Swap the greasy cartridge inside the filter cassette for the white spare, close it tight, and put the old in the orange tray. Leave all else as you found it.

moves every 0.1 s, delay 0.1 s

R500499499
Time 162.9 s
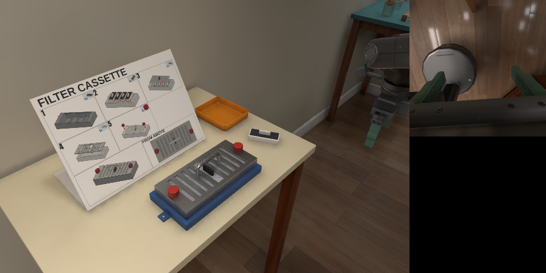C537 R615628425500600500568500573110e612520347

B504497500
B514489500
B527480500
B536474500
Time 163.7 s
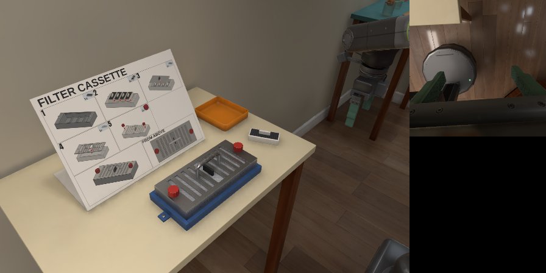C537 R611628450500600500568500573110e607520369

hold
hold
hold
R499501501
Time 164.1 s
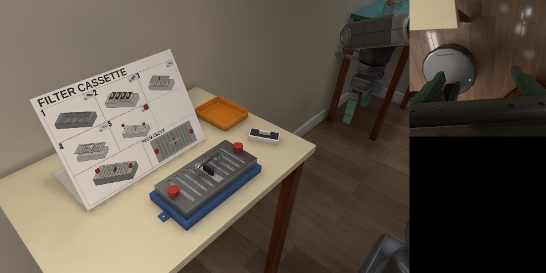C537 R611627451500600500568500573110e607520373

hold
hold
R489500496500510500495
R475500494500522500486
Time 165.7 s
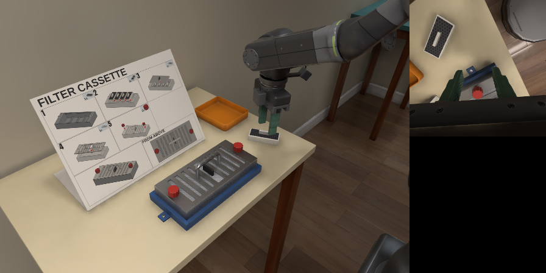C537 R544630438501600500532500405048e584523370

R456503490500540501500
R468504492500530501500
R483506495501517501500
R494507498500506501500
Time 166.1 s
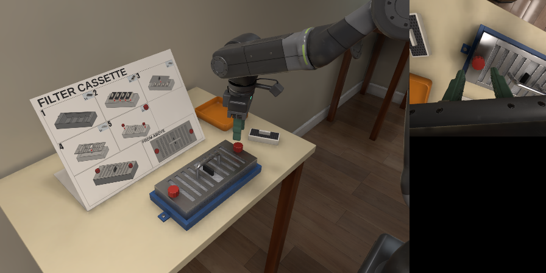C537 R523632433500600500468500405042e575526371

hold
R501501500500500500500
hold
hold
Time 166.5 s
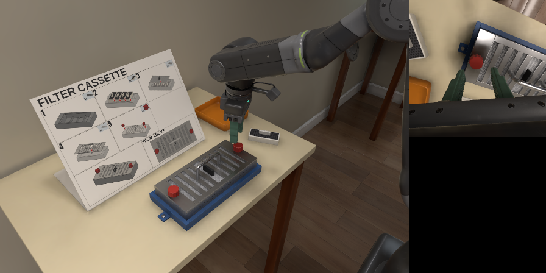C537 R523633433500600500466500406042e573527371

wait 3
R502499499
hold
R501499499
hold
hold
R504508499500500500496
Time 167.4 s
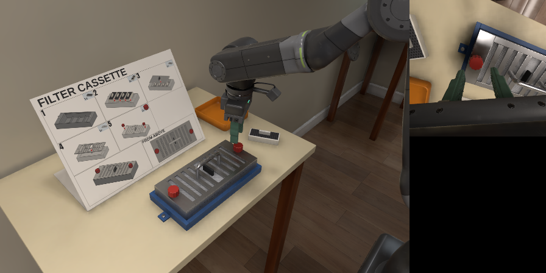C537 R523633433500600500466500406042e573527371

R506517499
R505521499
R503519499
R501514499
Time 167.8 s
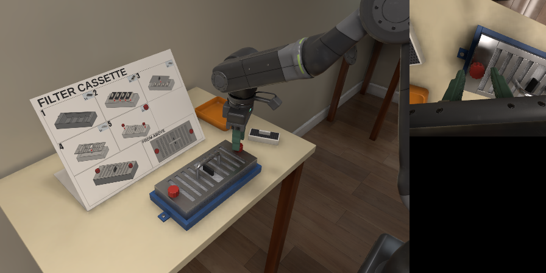C537 R525641433500600500466500406039e572528373

R501508500
R501504499
R501502499500500500477
hold
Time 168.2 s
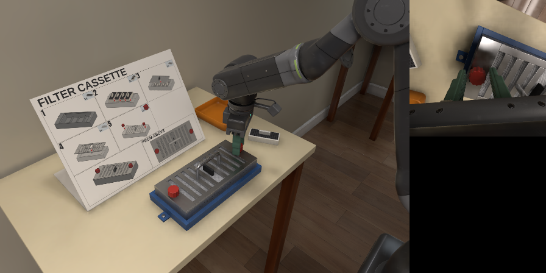C537 R525644433500600500466500406028e570529374

hold
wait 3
R500500499500477500500
R500500500500453500500
R500500499500443501500
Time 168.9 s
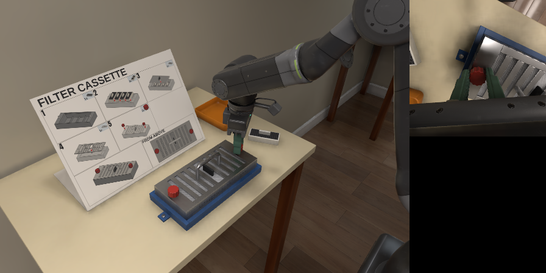C537 R525644433500600500480500402026e570530374

R500500499500442501500
R500500499500442500500
R500500499500441500500
R500500499500441500500
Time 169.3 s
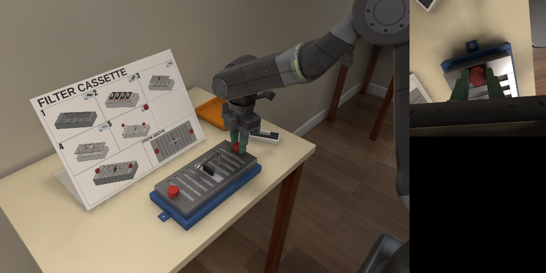C537 R525644433500600500562500422026e570530374

R500500499500442500500
R501500498500442500500
R501500498500441500500
R501500498500441500500
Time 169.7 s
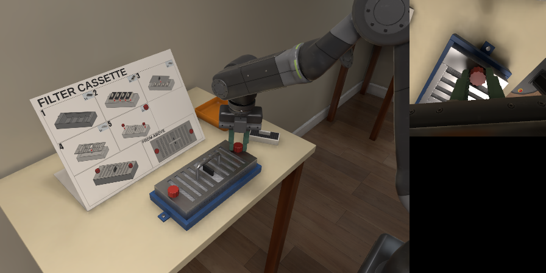C537 R525644433500600500600500500026e570530374

R501500498500442500500
R501500498500442500500
R501500499500442500500
R501500499500442500500
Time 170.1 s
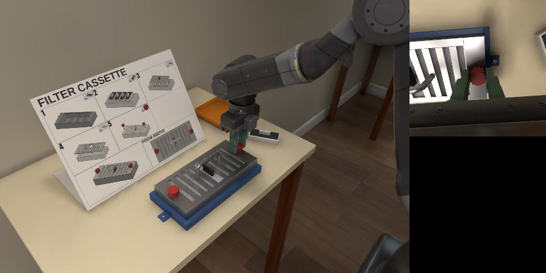C537 R524644433500600500562500579026e570529374

R501500499500441500500
R501500499500441500500
R502500499500442500500
R502500499500442500500
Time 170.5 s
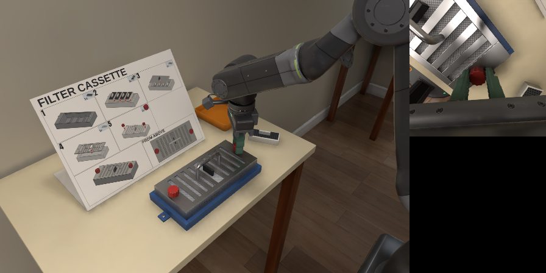C537 R524644433500600500477500597026e570529374

R501500500500441500500
R501500500500441500500
R501500500500444500510
R501500500500453500509
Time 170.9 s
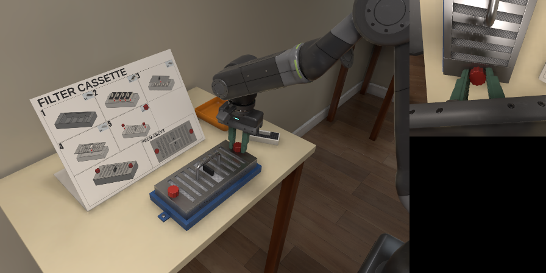C537 R525644432500600500415500552026e570529374

R501500500500469500500
R501500500500504500500
R501500500500539500500
R501499500500555500500
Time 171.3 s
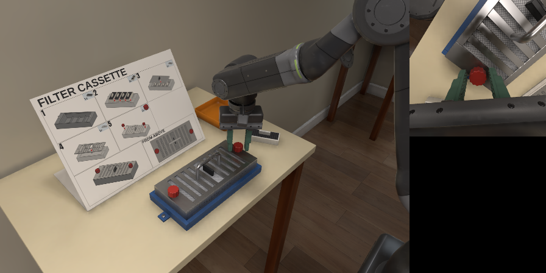C537 R525644433500600500400500499036e570530374

R501499499500558500500
R500499499500558500500
R500499499500558500500
R501500500500558499500
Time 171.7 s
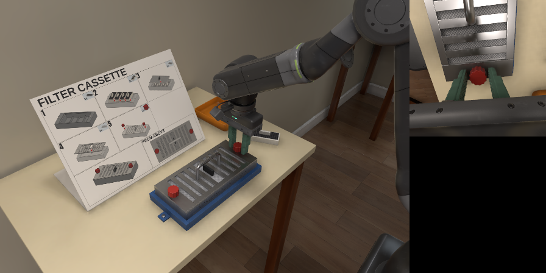C537 R525644433500600500431500572035e570529374

R501500500500558500500
R500499499500559500500
R501499499500559500500
R501499499500558500500
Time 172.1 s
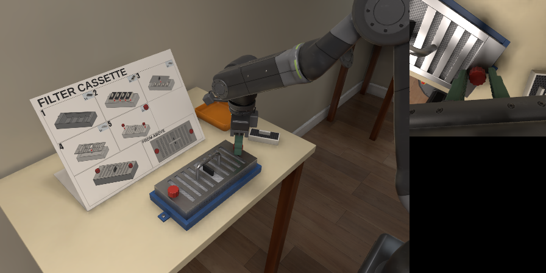C537 R525644433500600500525500597035e570529374

R501499499500558500500
R500499500500558500500
R500500500500558500500
R501500499500559500500
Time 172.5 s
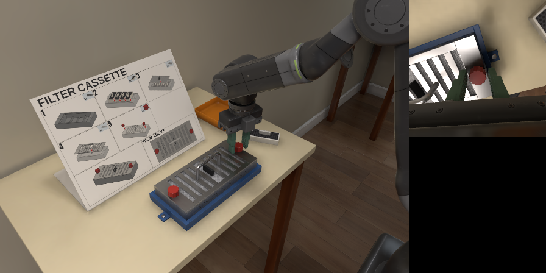C537 R525644433500600500586500551035e570529374

R501499499500559500500
R501499499500558500500
R501500500500558500500
R500500500500558500500
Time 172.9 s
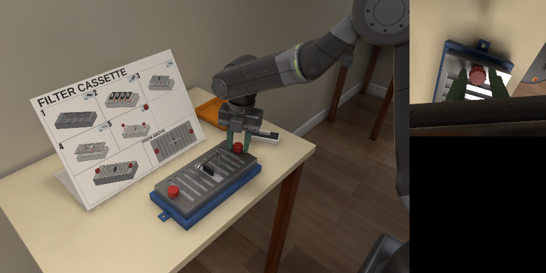C537 R525644433500600500593500465035e570530374

R500499499501558500500
R501499499501559500500
R501499499500557501480
R501499500500547501500
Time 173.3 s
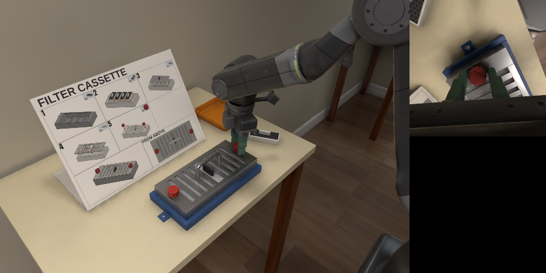C537 R525644433500600500520500402035e570529374

R501499500500535500500
R500500499500519500500
R500500499500506500500
hold
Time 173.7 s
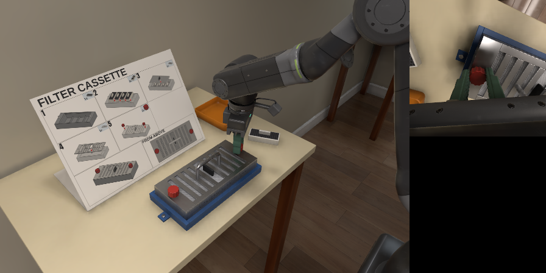C537 R525644433500600500468500405026e570529374

hold
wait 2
R500500499500476500500
R500500499500452500500
R500500499501444500500
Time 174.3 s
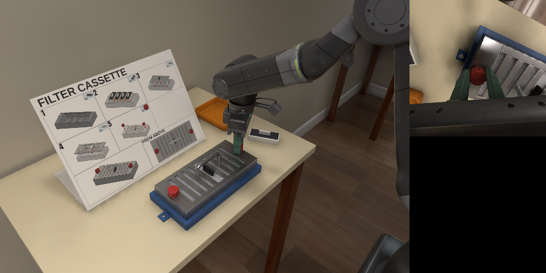C537 R525644433500600500480500402026e570529374

R500500499501442500500
R500500499500441500500
R500500499500441500500
R500500499500441500500
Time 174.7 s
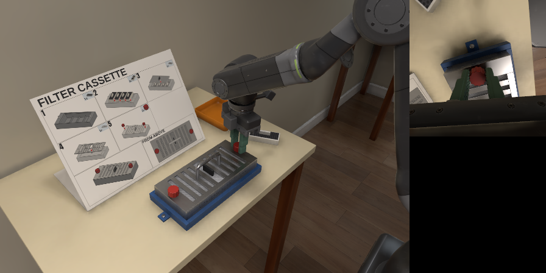C537 R525644433500600500553500415026e570530374

R500500499500441500500
R500500499500441500500
R501500499500441500500
R501500499500441500500
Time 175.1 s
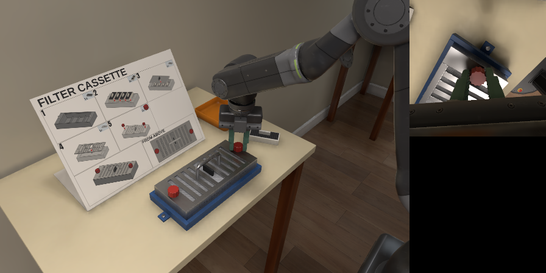C537 R525644433500600500599500489026e570530374

R501500499500442500500
R501500499500442500500
R501500499500442500500
R501500499500442500500
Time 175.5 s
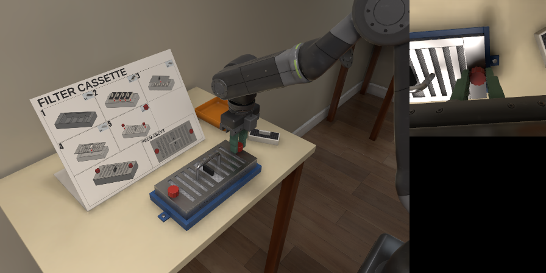C537 R525644433500600500562500579026e570529374

R501500499500441500500
R501500499500441500500
R501500499500442500500
R501500499500442500500
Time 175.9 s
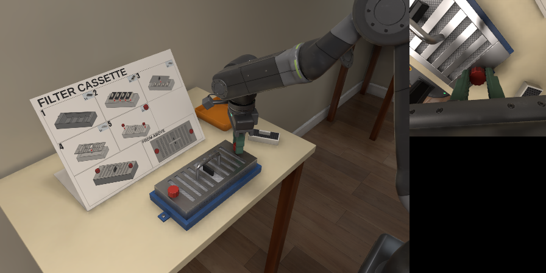C537 R525644433500600500488500599026e570529374

R501500499500441500500
R501500499500441500500
R501500500500444500510
R501500500500453500509
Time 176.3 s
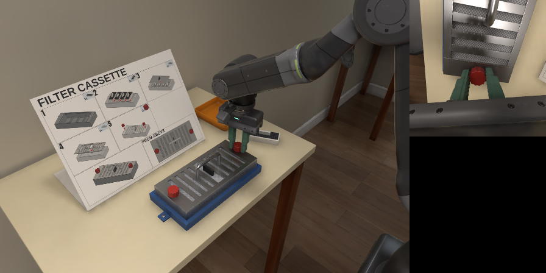C537 R525644433500600500415500552026e570529374

R501500500500469500500
R501500500500504500500
R501499499500539500500
R501499499500555500500
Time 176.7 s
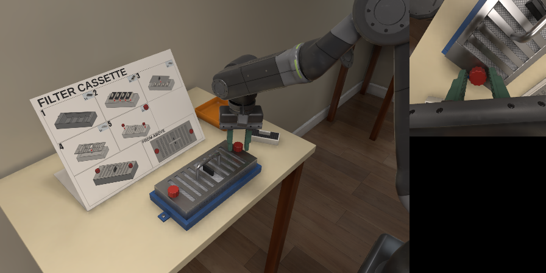C537 R525644433500600500400500499036e570529374

R500499499500558500500
R500499500500558500500
R501499500500558500500
R501499499500559500500
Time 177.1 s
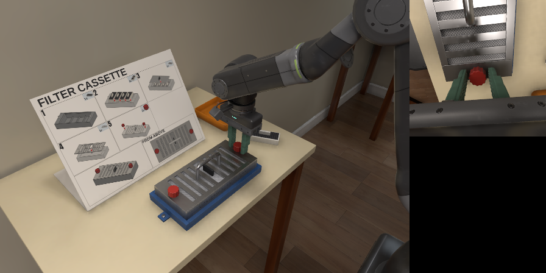C537 R525644433500600500431500572035e570529374

R501499499500559500500
R501500499500558500500
R501500500500558500500
R500499500500558500500
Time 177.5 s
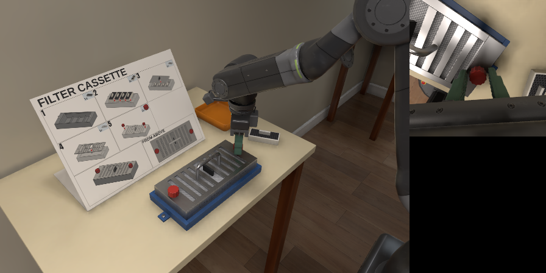C537 R525644433500600500525500597035e570529374

R500499499500558500500
R501500499500558500500
R501500499500559500500
R501499500500559501500
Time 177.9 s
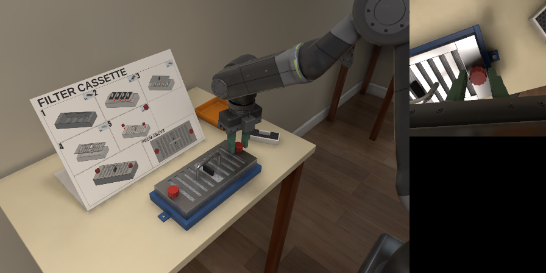C537 R525644433500600500591500542035e570529374

R500499499500558501500
R501499499500558500500
R501499499500558500500
R500499500500558500500
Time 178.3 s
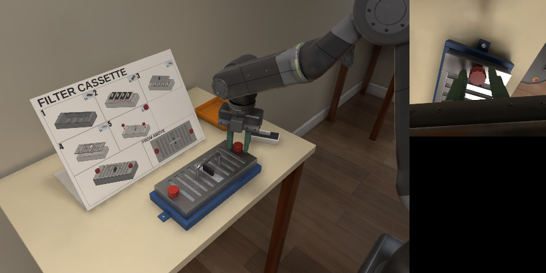C537 R525644433500600500589500454035e570529374

R500500500500559500500
R501500499500559500500
R501499499500556500480
R501499499500547500500
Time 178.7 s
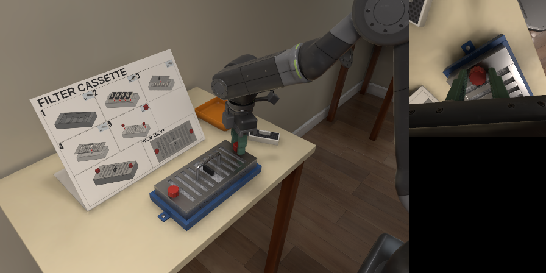C537 R525644433500600500519500402035e570529374

R501500500500535500500
R501500500501519500500
R500499499501506500500
hold
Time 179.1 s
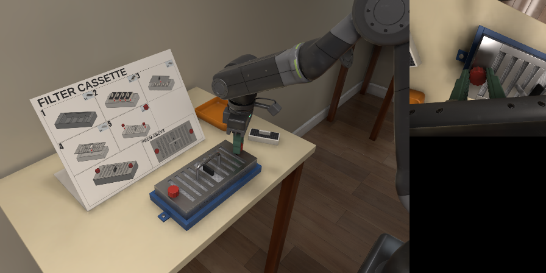C537 R525644433500600500467500406026e570529374

hold
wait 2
R500499499500476500500
R500499499500452500500
R500499499500443500500
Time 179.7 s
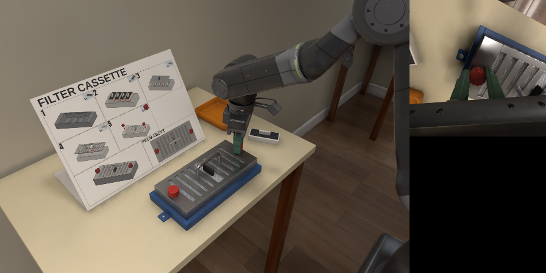C537 R525644433500600500470500404026e570529374

R500499499500442500500
R500499499500442500500
R500499499500441500500
R500499499500441501500
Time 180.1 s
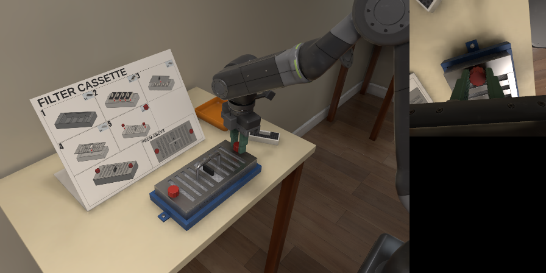C537 R525644433500600500563500422026e570529374

R500499499500442501500
R500499499500442500500
R501499499500442500500
R501499499500442500500
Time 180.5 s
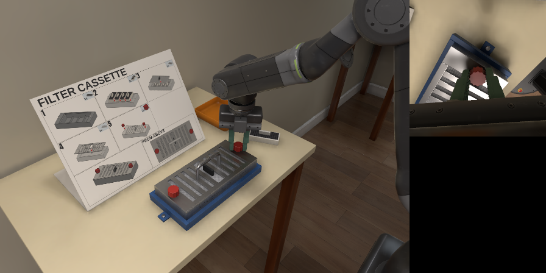C537 R525644433500600500600500500026e570529374

R501499499500441500500
R501499498500441500500
R501499499500442500500
R501499499500442500500
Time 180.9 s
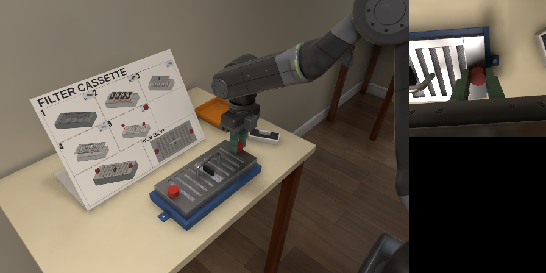C537 R525644433500600500570500571026e570529374

R501499499500442500500
R501499499500441500500
R501499499500441500500
R501499499500442500500
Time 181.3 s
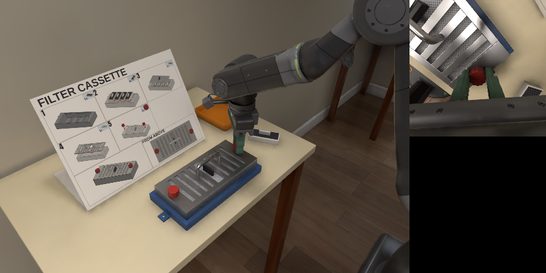C537 R525644433500600500477500597026e570529374

R501499499500442500500
R501499499500441500500
R501499499500443500510
R501499499500453500500
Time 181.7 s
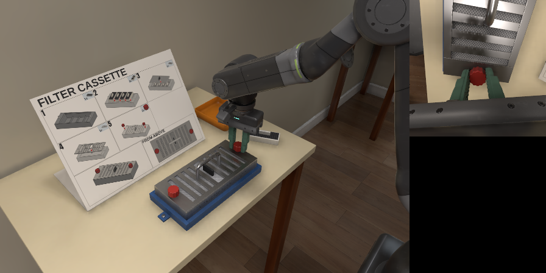C537 R525644433500600500415500553026e570529374

R501499499500469500500
R500499500500504500500
R500499500500539500500
R501499500500555500500
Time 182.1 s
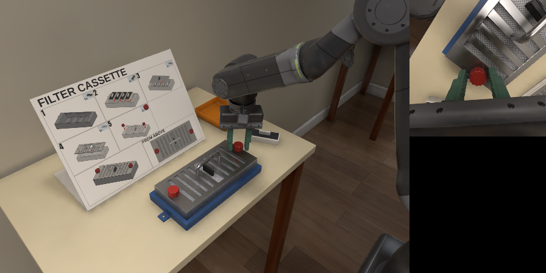C537 R525644433500600500400500505036e570529374

R501499499500558500500
R501500499500558500500
R500500499500558500500
R500499500500559500500
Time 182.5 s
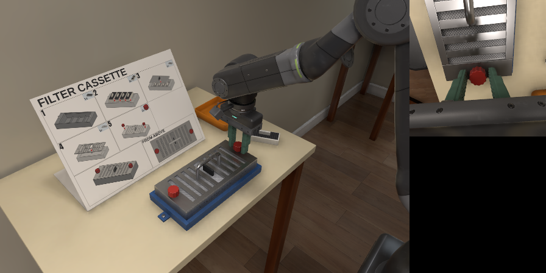C537 R525644433500600500439500579036e570529374

R501499500500559500500
R501499499500558500500
R501499499500558500500
R501499499500558500500
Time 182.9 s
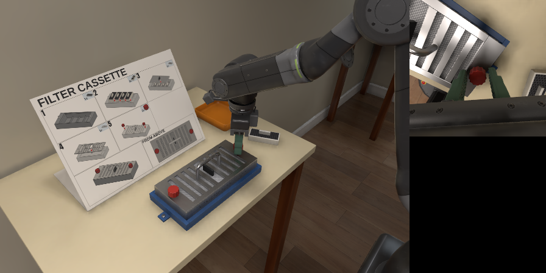C537 R525644433500600500525500597036e570529374

R501500500500558500500
R500500500500559500500
R500499499500559500500
R501499499500558500500
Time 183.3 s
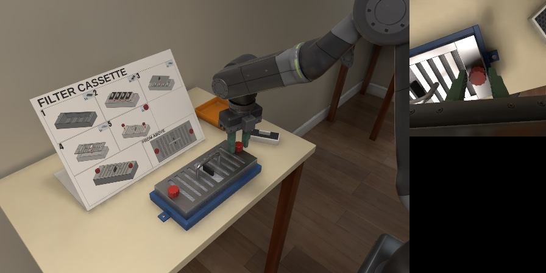C537 R525644433500600500591500541036e570529374

R501499499500558500500
R501500500500558501500
R500500499500558501500
R501499499500559500500
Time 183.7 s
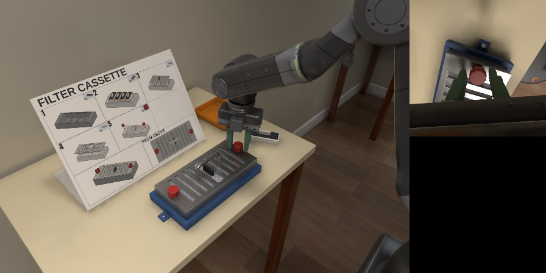C537 R525644433500600500594500465036e570529374

R501499499500559500500
R500499500500558500500
R500499500500556500479
R501500499500547500500
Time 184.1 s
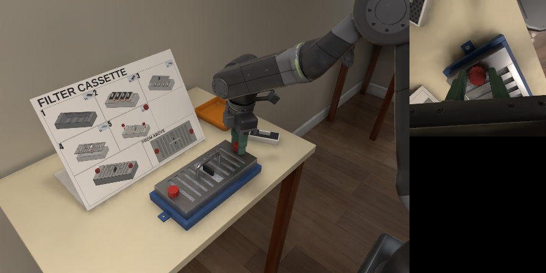C537 R525644433500600500520500402036e570529374

R501500499500535500500
R501499500500519500500
R501499500500506500500
R501499499501501500500
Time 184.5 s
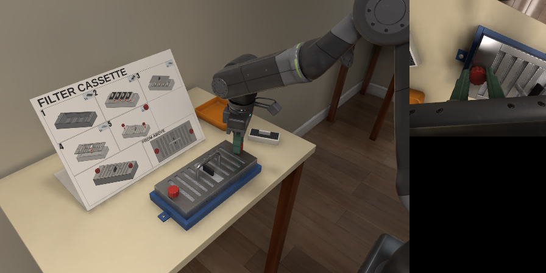C537 R525644433500600500467500406026e570529374

hold
hold
hold
R501499500500476500500
R501499500500452500500
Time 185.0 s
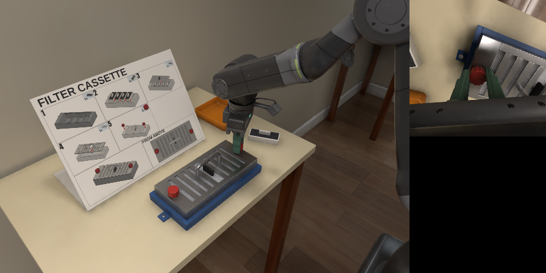C537 R525644433500600500466500406025e570529374

R501499500500444500500
R501499500500442500500
R501499500500442500500
R501499500500442500500
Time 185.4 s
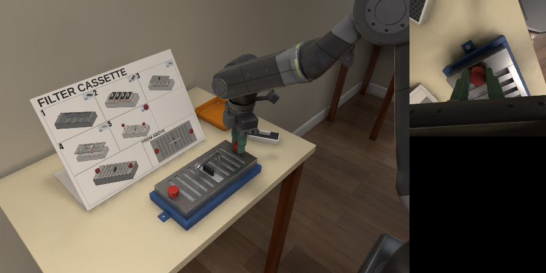C537 R525644433500600500544500410025e570529374

R501499500500442500500
R500499500500441500500
R500499500500441500500
R501499500500442500500
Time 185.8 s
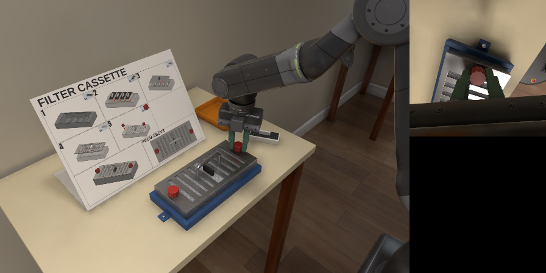C537 R525644433500600500594500467025e570529374

R501499499500442500500
R501499499500441500500
R501499499500441500500
R501499499500442500500
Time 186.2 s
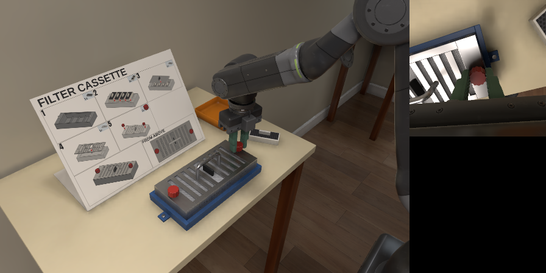C537 R525644433500600500578500563025e570529374

R501499499500442500500
R501499499500442500500
R501499499500442500500
R501499499500441500500
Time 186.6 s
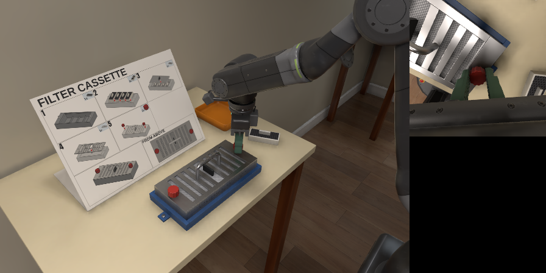C537 R525644433500600500500500600025e570529374

R500499499500441500500
R501499499500442500500
R501499500500442500500
R500498500500442500500
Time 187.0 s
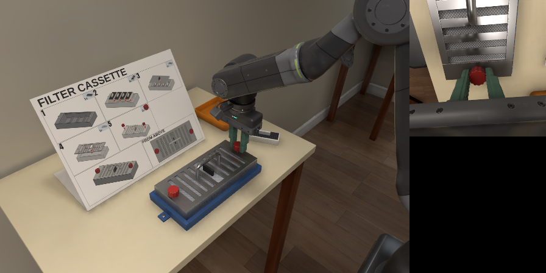C537 R525643433500600500421500562025e570529374

R500498499500442500500
R501498499500444500500
R501498499500456500500
R501498500500470500500
